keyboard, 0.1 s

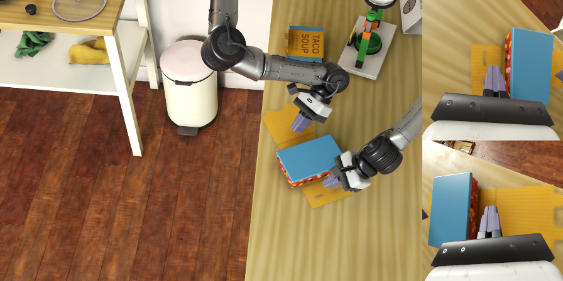R 209 1311 998, -54 70 -47, -51 17 84, 0. L 279 1310 808, -63 78 3, -20 -20 96, 0. Base. Camera 1354, -3 81 59, 100 3 0

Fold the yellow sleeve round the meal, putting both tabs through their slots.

R> a6 w22 i2 e1 l1 L> d6 s8 k2 q1 l1
